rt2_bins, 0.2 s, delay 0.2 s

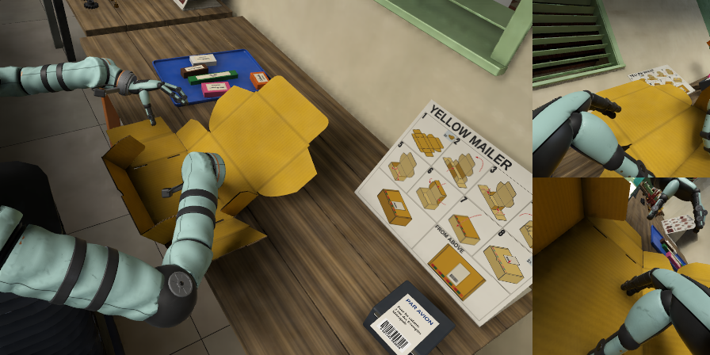R 477 -12 12, 1 4 -100, 21 98 4, 81, tips 13 -11 103, 18 88 105, 3 90 105. L 497 181 117, 33 -67 -66, -79 19 -58, 81, tips 13 10 103, 18 -89 104, 3 -90 105. Base. Camera 226 -663 776, 42 57 -70, 87 -49 12

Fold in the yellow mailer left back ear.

0 128 128 128 128 128 128 26 128 128 128 128 128 128 128 128 128 154 137 127 107 141 145 0 128 128 128 128 128 128 128 128 128 128 128 128
